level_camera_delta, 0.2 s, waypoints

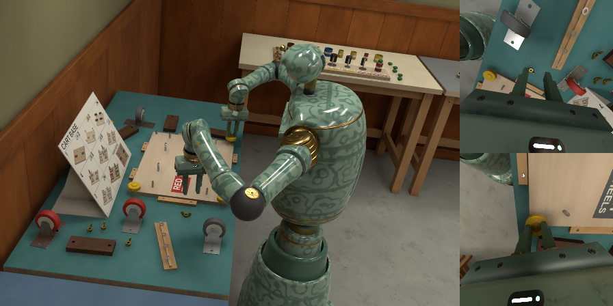R 124 1006 1885, -1 100 -1, -98 -1 -19, 20. L -18 914 1305, 0 100 0, -95 1 -30, 31. Base. Camera 1073, 6 50 86, 99 -12 0

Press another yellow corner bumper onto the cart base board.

R501512500500500500480 L500500500 B500500500
